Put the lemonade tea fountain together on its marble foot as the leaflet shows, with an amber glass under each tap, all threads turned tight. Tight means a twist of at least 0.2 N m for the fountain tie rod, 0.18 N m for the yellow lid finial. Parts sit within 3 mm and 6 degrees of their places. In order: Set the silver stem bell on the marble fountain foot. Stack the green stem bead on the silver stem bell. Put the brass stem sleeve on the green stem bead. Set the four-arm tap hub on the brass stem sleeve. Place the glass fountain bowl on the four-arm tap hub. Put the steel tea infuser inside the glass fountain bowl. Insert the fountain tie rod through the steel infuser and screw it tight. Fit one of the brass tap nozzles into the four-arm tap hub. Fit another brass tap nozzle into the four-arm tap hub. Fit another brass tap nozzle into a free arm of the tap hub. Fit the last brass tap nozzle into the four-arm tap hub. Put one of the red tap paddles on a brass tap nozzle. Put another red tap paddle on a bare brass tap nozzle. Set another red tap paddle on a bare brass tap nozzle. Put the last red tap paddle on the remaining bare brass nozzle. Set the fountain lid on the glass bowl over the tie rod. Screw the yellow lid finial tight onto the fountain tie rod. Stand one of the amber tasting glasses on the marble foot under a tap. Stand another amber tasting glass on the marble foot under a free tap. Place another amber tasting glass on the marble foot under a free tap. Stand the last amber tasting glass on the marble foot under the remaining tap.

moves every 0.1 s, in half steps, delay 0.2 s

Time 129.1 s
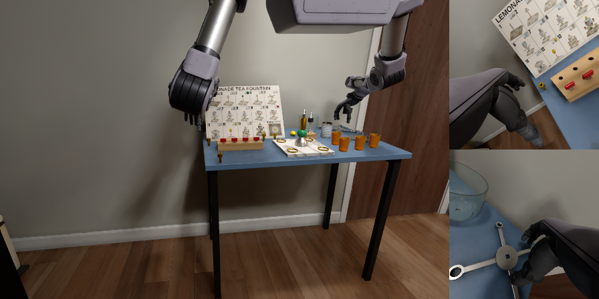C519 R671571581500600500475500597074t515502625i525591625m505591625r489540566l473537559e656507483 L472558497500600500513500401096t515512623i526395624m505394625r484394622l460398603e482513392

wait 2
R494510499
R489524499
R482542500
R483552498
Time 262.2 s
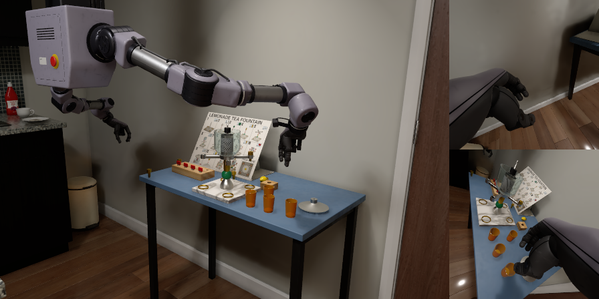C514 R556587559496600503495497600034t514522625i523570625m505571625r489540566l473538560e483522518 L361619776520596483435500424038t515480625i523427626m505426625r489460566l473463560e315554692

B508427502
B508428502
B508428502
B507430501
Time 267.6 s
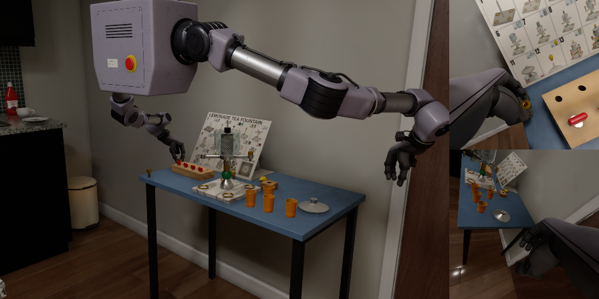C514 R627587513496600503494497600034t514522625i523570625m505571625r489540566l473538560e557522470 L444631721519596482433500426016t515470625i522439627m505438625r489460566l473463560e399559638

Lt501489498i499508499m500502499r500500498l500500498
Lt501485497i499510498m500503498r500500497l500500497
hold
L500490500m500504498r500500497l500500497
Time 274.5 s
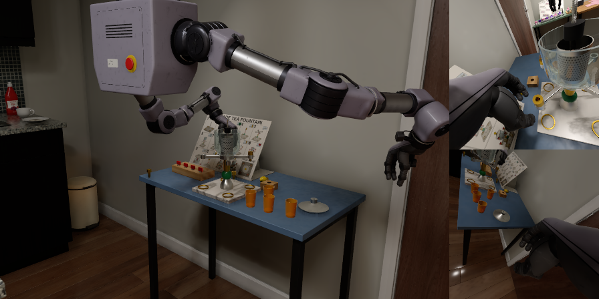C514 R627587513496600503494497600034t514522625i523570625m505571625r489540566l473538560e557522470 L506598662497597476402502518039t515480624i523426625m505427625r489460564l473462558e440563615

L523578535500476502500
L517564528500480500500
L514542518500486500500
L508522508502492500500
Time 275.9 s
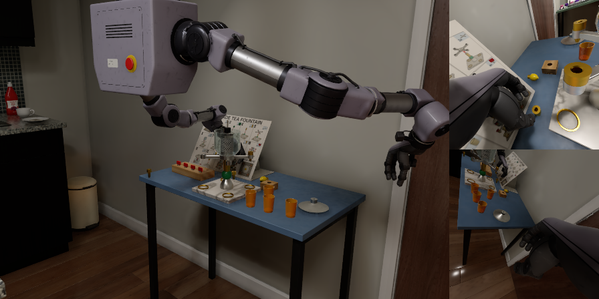C514 R627587513496600503494497600034t514522625i523570625m505571625r489540566l473538560e557522470 L513620672501597474400500496038t515480624i523426626m505427625r489460566l473462559e443559622

L500548492
L500534496
L500518500
hold
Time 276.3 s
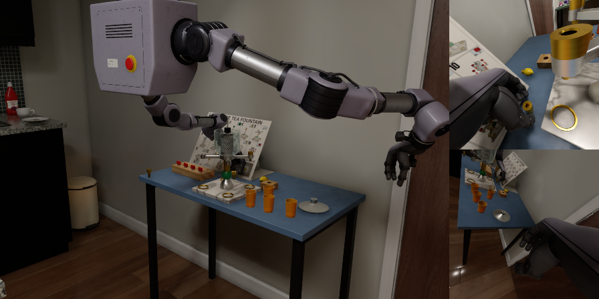C514 R627587513496600503494497600034t514522625i523570625m505571625r489540566l473538560e557522470 L513630669501597474400500496038t515480624i523426626m505427625r489460566l473462559e444558622

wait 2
Lt500497500i500504500m500503500
Lt500496500i499506500m500504500
Lt500496500m500504500
Lt500496500i499506499m500504500
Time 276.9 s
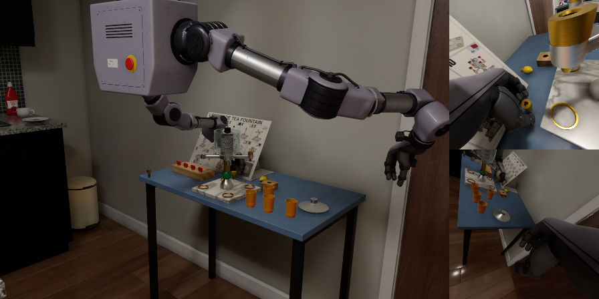C514 R627587513496600503494497600034t514522625i523570625m505571625r489540566l473538560e557522470 L513631669501597474400500496037t515479624i523427626m505427625r489460566l473462559e444557622

Lt500497500i499506499m500504500
Lt500497500i499506500m500504500
Lt500497500m500504500
Lt500496500i500504500m500504500
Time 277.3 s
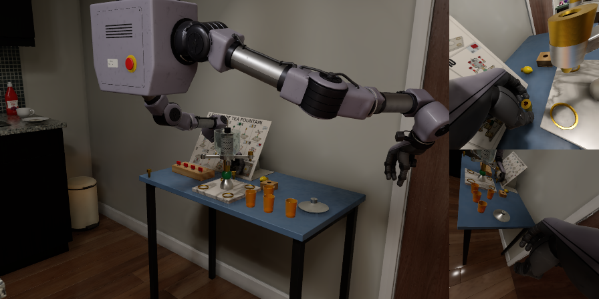C514 R627587513496600503494497600034t514522625i523570625m505571625r489540566l473538560e557522470 L513631669501597474400500496026t515475624i522435625m505432625r489460566l473462559e444557622

Lt500496500i499505500m500504500
Lt500501500i500502500m500505500
Li500501500m500505500
Li500500499m500505500
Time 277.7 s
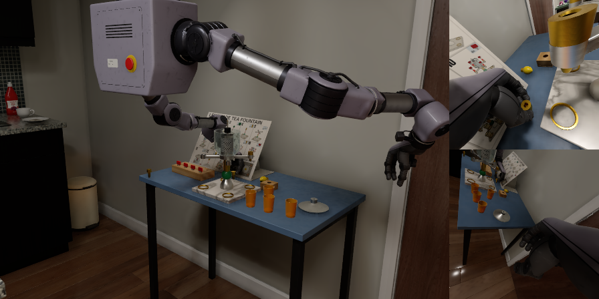C514 R627587513496600503494497600034t514522625i523570625m505571625r489540566l473538560e557522470 L513631669501597474400500496018t515472624i522439626m505438625r489460566l473462559e444557622

Lm500505500
Lt500497500i500502500m500500499
Lt500492499i500504500m500501499r500500499
Lt500491498i500505499r500500497l500500497
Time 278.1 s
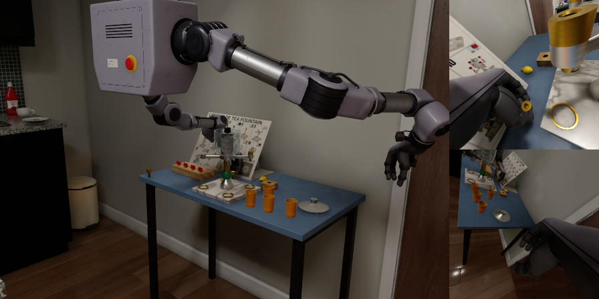C514 R627587513496600503494497600034t514522625i523570625m505571625r489540566l473538560e557522470 L513631669501597474400500496018t515474624i522440625m505442625r489460566l473462559e444557622

L498490500m500503499
L498472500t501492498i500506498m500504498r500500497
L490452502500494500500t501491498m500505498r500500497l500500498
L476434503500486500500l500500498
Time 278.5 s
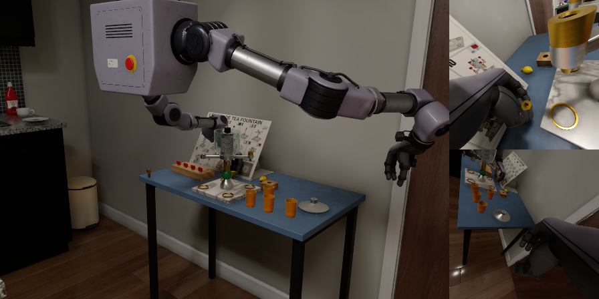C514 R627587513496600503494497600034t514522625i523570625m505571625r489540566l473538560e557522470 L513630669501597474400500496016t515472624i522440626m505442625r489460563l473462557e444558622

L458424505500478500500t501489497i499507498r500500497l500500498
L446414507502472500500t502487497m500505498r500499497l500499498
L442412506502468500500t502486496i499508497l500499498
L442412506500466500500t502485496i499509497m500507497r500499497l500499498
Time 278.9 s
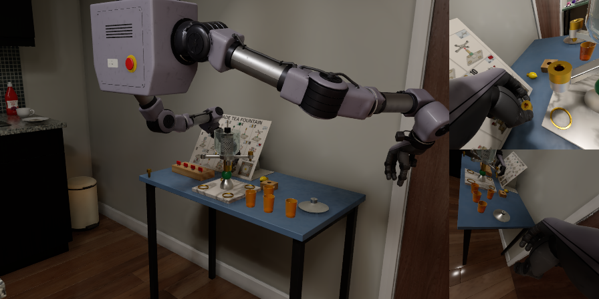C514 R627587513495600503494497600034t514522625i523570625m505571625r489540566l473538560e557522470 L508618670504597475401500487015t515472624i522441626m505442625r489460560l473462555e438564615

L442412506500468500500r500499498l500499498
L442412508500468500500
L442410508502468500500
L444414506502468500500
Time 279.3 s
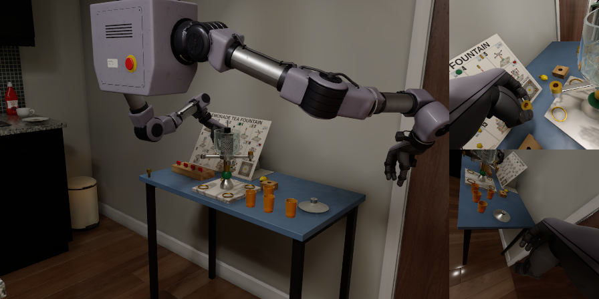C514 R627587513495600503494497600034t514522625i523570625m505571625r489540566l473538560e557522470 L497600672510597478407501464014t515471624i522441626m505443625r488459557l473461552e427571609

L442410506502468500500m500506498r500499499l500499499
L442410506500468500500
L442412508500468500500
L444414508500468500500
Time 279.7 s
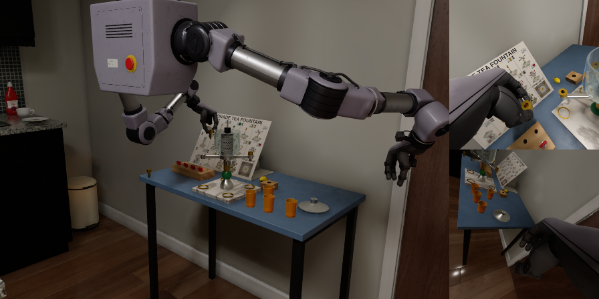C514 R627587513495600503494497600034t514522625i523570625m505571625r489540566l473538560e557522470 L485581673515597483418503443014t515471624i522441626m505443625r488458556l472460551e420573608

L454426507500474502500
L466446505500480502500
L482470504500488500500
L492486500
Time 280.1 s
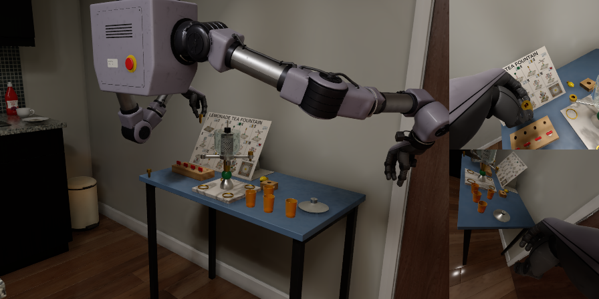C514 R627587513495600503494497600034t514522625i523570625m505571625r489540566l473538560e557522470 L473563675518597487432503427014t515471624i522441626m505443625r488457556l472460551e415572613

L498496500
hold
hold
hold
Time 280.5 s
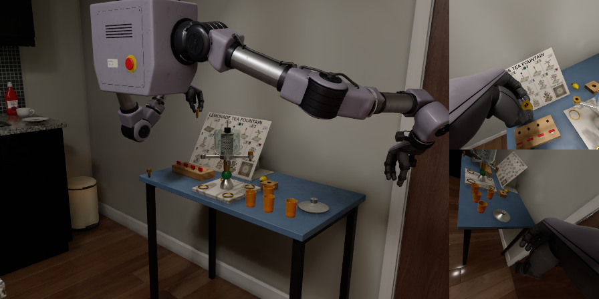C514 R627587513496600503494497600034t514522625i523570625m505571625r489540566l473538560e557522470 L471560675519597488436503423014t515471624i522441626m505443625r488457556l472460551e414571615

hold
B494495500
B485485500
B474474499
B465466499
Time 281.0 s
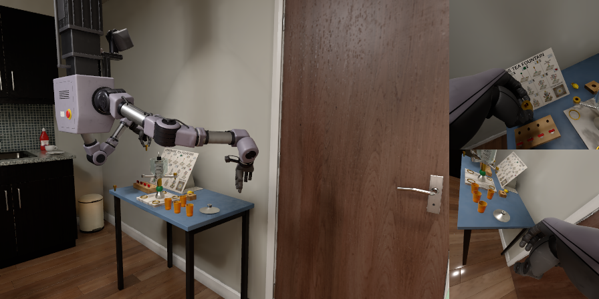C508 R523583559496600503498497600034t514522625i523570625m505571625r489540566l473538560e452519518 L372556726518598488433503425014t515471624i522441626m505443625r488457556l472460551e314568669

B458460499
B457458499
B458458499
B463463500
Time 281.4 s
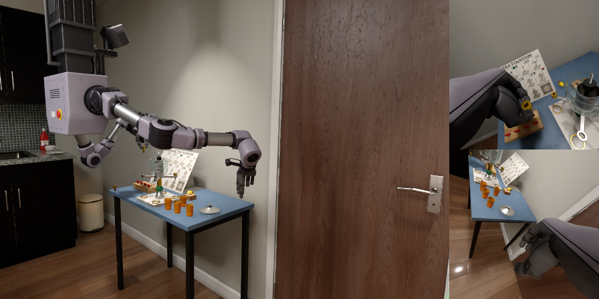C508 R524583537496600503498497600034t514522625i523570625m505571625r489540566l473538560e453519500 L373556705518598487433503426014t515471624i522441626m505443625r488457556l472460551e315567650

B470471500
B481482500
B492492500
hold
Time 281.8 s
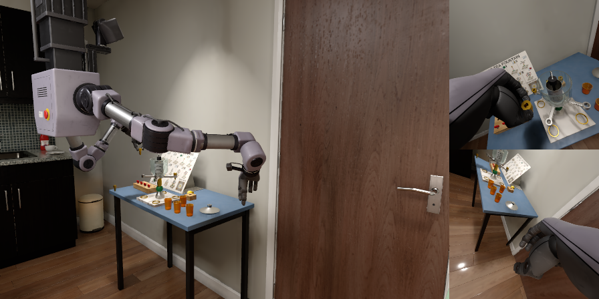C508 R525583516496600503498497600034t514522625i523570625m505571625r489540566l473538560e453519477 L375556684518597487433503426014t515471624i522441626m505443625r488457556l472460551e316568628

hold
hold
hold
hold
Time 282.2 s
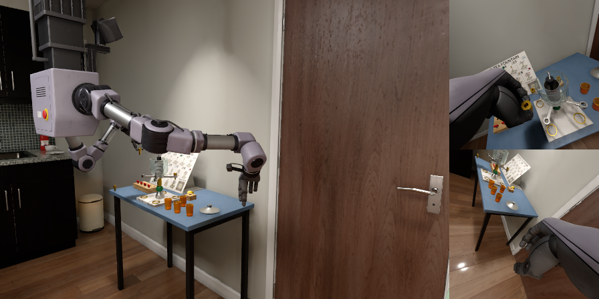C508 R525583515496600503498497600034t514522625i523570625m505571625r489540566l473538560e454519474 L375556683518598487433503426014t515471624i522441626m505443625r488457556l472460551e316568625

hold
L504518498
L508538496500502500500
L514566494500504500500
L516584494500504500500
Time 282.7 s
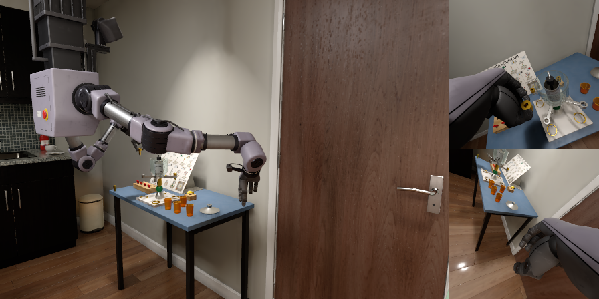C508 R525583515496600503498497600034t514522625i523570625m505571625r489540566l473538560e454519475 L375557683518597487433503426014t515471624i522441626m505443625r488457556l472460551e316568624

L518586492500504500500
L516578492
L512566496502502500500
L504550498
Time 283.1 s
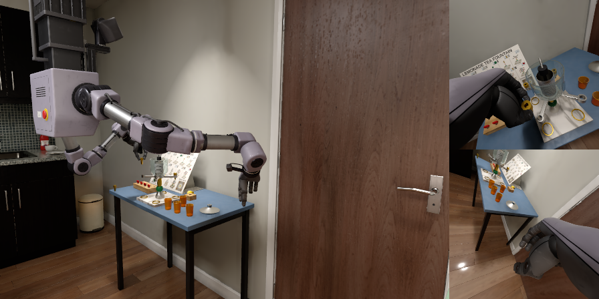C508 R525583515496600503498497600034t514522625i523570625m505571625r489540566l473538560e454519474 L378573681518597486431502428014t515471624i522441626m505443625r488457556l472460551e315571615

L502526500
L500508500
hold
Lt501486496i499510496
